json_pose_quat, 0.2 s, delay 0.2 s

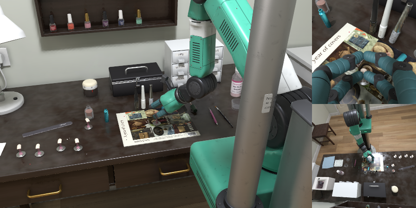R 540 179 812, 60 44 -67, 59 -81 0, 0, tips 18 -7 146, 18 6 146, -18 6 147, -18 -9 147. Camera -458 405 1459, 83 -19 -52, -23 -97 -1
{"arm": {"position": [0.540, 0.179, 0.812], "rotation": [0.128, -0.868, -0.284, -0.388], "gripper": 0.000, "thumb": [0.018, -0.007, 0.146], "index": [0.018, 0.006, 0.146], "middle": [-0.018, 0.006, 0.147], "ring": [-0.018, -0.009, 0.147]}}

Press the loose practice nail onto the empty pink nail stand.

{"arm": {"gripper": 0.013, "thumb": [0.018, -0.017, 0.146], "index": [0.018, 0.016, 0.147], "middle": [-0.018, 0.013, 0.147], "ring": [-0.018, -0.013, 0.146]}}
